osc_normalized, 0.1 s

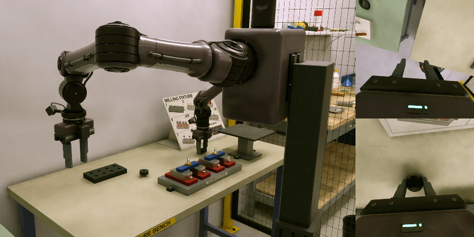R 509 -503 867, 0 1 -100, -20 -98 -1, 41. L 462 391 1108, 0 0 -100, 0 -100 0, 48. Base. Camera -318 1093 1500, 51 -83 -25, -85 -53 1

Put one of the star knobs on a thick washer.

[-0.001, 0.000, 0.089, 0.000, 0.000, 0.000, 0.44, 0.000, 0.000, 0.000, 0.000, 0.000, 0.000, 0.13, 0.000, 0.000, 0.000]
